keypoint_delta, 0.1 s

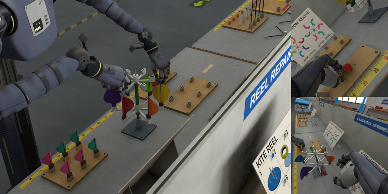R -144 809 1302, -5 91 42, 99 0 12, 32, tips 15 23 124, 24 71 125, 6 71 125, -10 40 66, -21 39 59. L 14 1111 1829, 0 100 0, -66 0 75, 8, tips 15 -35 124, 24 -57 126, 6 -58 125, -10 -40 63, -21 -39 57. Base. Camera 1139, -3 55 83, 100 5 0

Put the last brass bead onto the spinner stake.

R500500500504500500496500499t500500500i500500500m500500500r500500500l500500500 L500500500505500494495500505t501494498i500503499m500502499r500500498l500500499 B500500500
